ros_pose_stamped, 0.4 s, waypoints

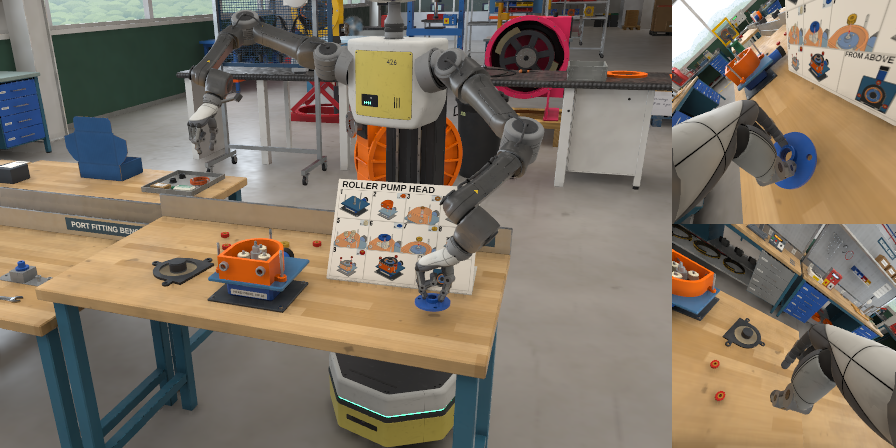R 485 -474 1160, 0 0 -100, 100 1 0, 23, tips 14 23 134, 17 79 135, 7 46 80, -11 44 71. L 607 444 919, -1 0 -100, -18 98 0, 13, tips 15 -31 134, 16 -72 135, 7 -49 68, -11 -46 60. Base. Camera 1857 1050 1638, -76 -55 -35, -58 82 -2
right_pose: {position: {x: 0.4847, y: -0.4739, z: 1.1600}, orientation: {x: -0.705, y: -0.709, z: 0.001, w: 0.000}}
right_gripper: {position: 0.0229}
right_thumb: {thumb_x: 0.0141, thumb_y: 0.0235, thumb_z: 0.1338}
right_index: {index_x: 0.0165, index_y: 0.0786, index_z: 0.1351}
right_middle: {middle_x: 0.0065, middle_y: 0.0465, middle_z: 0.0798}
right_ring: {ring_x: -0.0109, ring_y: 0.0435, ring_z: 0.0714}
left_pose: {position: {x: 0.6065, y: 0.4440, z: 0.9194}, orientation: {x: 0.089, y: -0.996, z: -0.002, w: 0.003}}
left_gripper: {position: 0.0126}
left_thumb: {thumb_x: 0.0154, thumb_y: -0.0313, thumb_z: 0.1336}
left_index: {index_x: 0.0164, index_y: -0.0717, index_z: 0.1351}
left_middle: {middle_x: 0.0074, middle_y: -0.0486, middle_z: 0.0676}
left_ring: {ring_x: -0.0108, ring_y: -0.0463, ring_z: 0.0601}
base: {forward: 0.0000, left: 0.0000, turn_left: 0.000}

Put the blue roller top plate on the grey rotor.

right_pose: {position: {x: 0.4854, y: -0.4745, z: 1.1595}, orientation: {x: -0.705, y: -0.709, z: 0.001, w: 0.001}}
right_gripper: {position: 0.0226}
right_thumb: {thumb_x: 0.0144, thumb_y: 0.0233, thumb_z: 0.1338}
right_index: {index_x: 0.0164, index_y: 0.0781, index_z: 0.1350}
right_middle: {middle_x: 0.0065, middle_y: 0.0467, middle_z: 0.0801}
right_ring: {ring_x: -0.0109, ring_y: 0.0435, ring_z: 0.0715}
left_pose: {position: {x: 0.6402, y: 0.3231, z: 0.9897}, orientation: {x: 0.184, y: -0.983, z: 0.001, w: 0.001}}
left_gripper: {position: 0.0000}
left_thumb: {thumb_x: 0.0169, thumb_y: -0.0499, thumb_z: 0.1282}
left_index: {index_x: 0.0193, index_y: -0.0541, index_z: 0.1292}
left_middle: {middle_x: 0.0074, middle_y: -0.0481, middle_z: 0.0680}
left_ring: {ring_x: -0.0108, ring_y: -0.0462, ring_z: 0.0603}
base: {forward: 0.0001, left: -0.0001, turn_left: 0.000}
